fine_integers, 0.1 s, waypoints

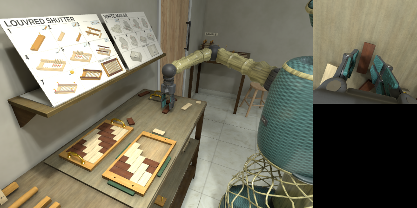R 678 -272 56, 0 1 -100, 93 -36 0, 45. Camera 617 797 634, 11 -87 -47, -99 -13 0
67798,-27221,5606,-25860,-17767,-119,4505

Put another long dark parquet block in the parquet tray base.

67813,-27633,5264,-25899,-17873,-80,4504
